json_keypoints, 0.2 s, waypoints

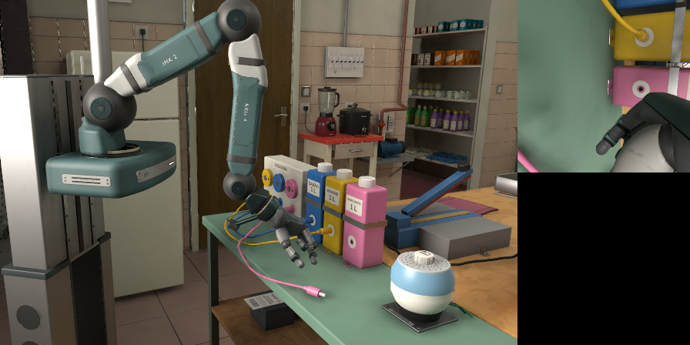R 507 55 61, 51 -45 -73, 56 82 -11, 16, tips 15 25 124, 15 69 126, 6 44 74. Base. Camera 605 -914 488, -21 95 -22, 98 22 1
{"arm": {"points": [445.5, 109.6, 148.3, 496.7, 40.6, 62.7, 517.1, 70.2, 58.6], "thumb": [15.4, 25.1, 124.2], "index": [15.5, 68.7, 125.5], "middle": [6.2, 43.7, 74.0]}, "base": [0.0, 0.0, 0.000]}

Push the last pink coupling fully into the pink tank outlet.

{"arm": {"points": [451.9, 89.4, 145.2, 497.5, 21.8, 55.3, 521.1, 49.1, 54.0], "thumb": [15.9, 24.5, 124.0], "index": [15.0, 69.2, 125.2], "middle": [6.1, 43.9, 73.8]}, "base": [0.9, -0.1, -0.001]}
